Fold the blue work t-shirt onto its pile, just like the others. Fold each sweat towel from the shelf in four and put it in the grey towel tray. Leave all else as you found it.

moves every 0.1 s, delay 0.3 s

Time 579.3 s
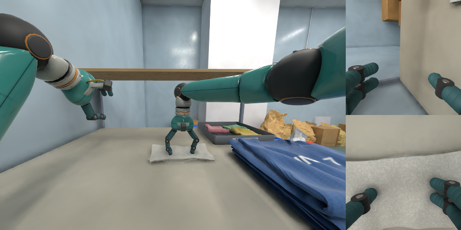C509 R506554362498600500400498497075t500453645i512546646m488546646e555492304 L440507350499544590501590456069t500544645i512458647m488457647e430542257 E494509

hold
Rt500498500i500502500m500501500
Rt500505500i500496500m500495500
Rt500511500i500492500m500491500
R500503500t500515499i500489500m500488500
hold
Rt500509500i500492500m500492500
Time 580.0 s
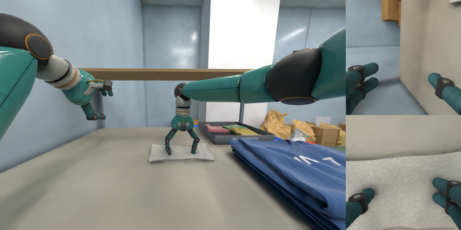C509 R506554362498600500400498497078t500452645i512547646m488547646e555492304 L440507350499544590501590456069t500544645i512458647m488457647e430542257 E494509

R500502499t500505500i500494500m500494500
Ri500495500m500495500
Ri500496500m500496500
hold
hold
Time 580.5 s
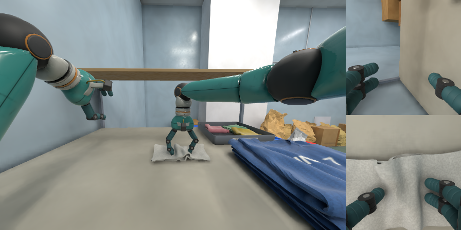C509 R506554362498600500400498497053t500466645i512536647m488536646e555492304 L440507350499544590501590456069t500544645i512458647m488457647e430542257 E494509

Rt500501501
Rt500500501m500499500
hold
Rt500499500i500501500m500500501
Rt500494500i500506500m500505500
Rt500488500i500511500m500511500
Rt500486500i500512500m500512500
Rt500487500i500511500m500511500
Rt500490500i500509500m500509500
Rt500493500
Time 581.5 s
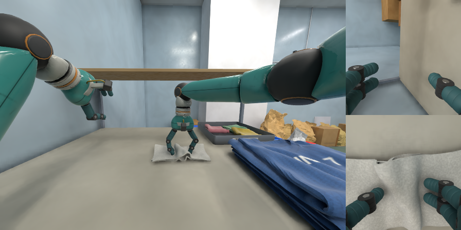C509 R506554362498600500400498497063t500460645i512540647m488540647e555492304 L440507350499544590501590456069t500544645i512458647m488457647e430542257 E494509

Rt500495500i500504500
Rt500494500i500505500m500504500
hold
Rt500493500i500505500m500505500
hold
Rt500493499i500505499m500505499
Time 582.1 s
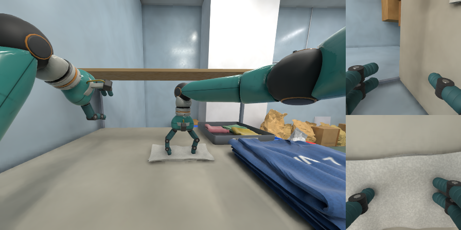C509 R506554362498600500400498497082t500450645i512550647m488549647e555492304 L440507350499544590501590456069t500544645i512458647m488457647e430542257 E494509

Ri500504499m500504499
Rt500492499i500505499m500504499
Rt500493500
hold
Ri500501500m500501500
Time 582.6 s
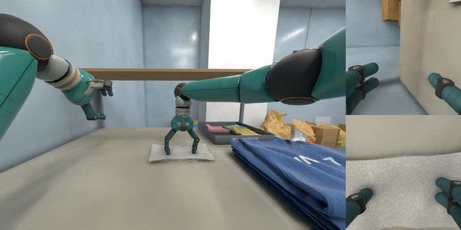C509 R506554362498600500400498497089t500447645i512553646m488554646e555492304 L440507350499544590501590456069t500544645i512458647m488457647e430542257 E494509

Rt500497500
Rt500503500i500497501m500497501
R501503500t500508500i500493501m500493501
Rt500513500i500490501m500490501
Rt500514501i500489501m500490501
Rt500509500i500493500
